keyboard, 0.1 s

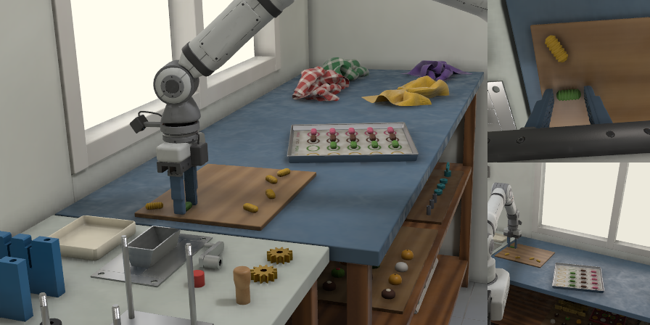R -128 467 1317, 0 100 0, 36 0 93, 41. Base. Camera 490, -1 29 96, 100 5 0

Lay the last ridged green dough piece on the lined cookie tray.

> x3
